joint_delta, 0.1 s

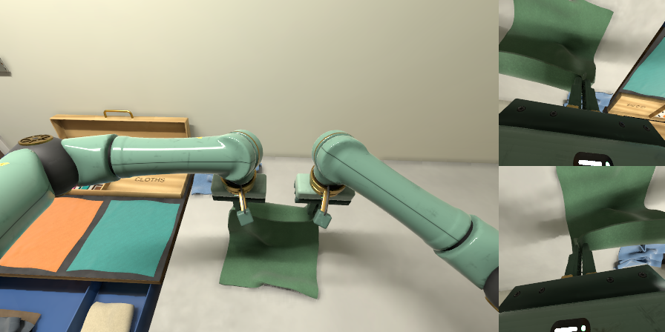R joints 60 18 -63 94 90 -123 97, 490 -65 1003, 20 2 -98, -14 99 0, 4. L joints 76 29 -87 103 95 -105 115, 464 107 999, 20 3 -98, -13 99 0, 4. Torso joints 424. Base. Head 11 43. Camera 121 17 1467, 72 15 -68, 20 -98 0

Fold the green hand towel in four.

R489475512431428559426499 L477488510440455535444498 B500500500
